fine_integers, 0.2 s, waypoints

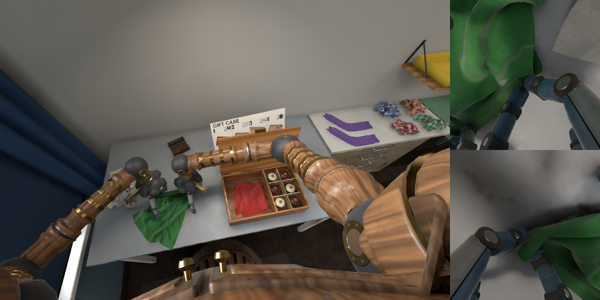R 492 93 20, 0 0 -100, 1 100 0, 0, tips 0 -8 179, 116 0 177, 0 11 179, -116 0 177. L 494 260 48, 0 0 -100, 1 100 0, 0, tips 0 12 179, 115 0 177, 0 -7 179, -115 0 177. Base. Camera 106 -11 935, 55 -11 -83, -19 -98 0
49162,9330,2042,147,31397,-20,8,0,-840,17904,11551,-14,17722,9,1128,17936,-11554,-4,17728,49438,26042,4777,171,31388,50,0,0,1242,17923,11548,4,17702,13,-668,17917,-11534,-13,17692,0,0,0

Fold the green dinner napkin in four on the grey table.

49116,9257,1763,155,31393,-23,0,0,772,16873,11625,-14,17699,11,-1275,16414,-11517,-4,17744,49441,26058,4768,170,31389,52,50,0,-396,16954,11509,4,17719,3,1614,16348,-11523,-13,17701,-7,6,4
